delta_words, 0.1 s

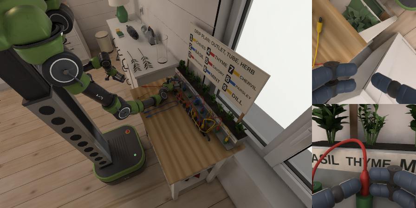R 119 792 888, 85 0 53, 53 -11 -84, 9, tips 0 -12 126, 12 15 131, -12 14 130. L -334 768 889, 49 87 -3, -76 44 48, 17, tips 0 18 130, 12 -17 130, -12 -17 130. Base. Camera 1608, -7 77 64, 100 9 0

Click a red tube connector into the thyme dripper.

R right 1 tipaway 0 open 3t500499500i500501500m500501500 L right 0 open 1t500500499i500500500m500500500 B500500500
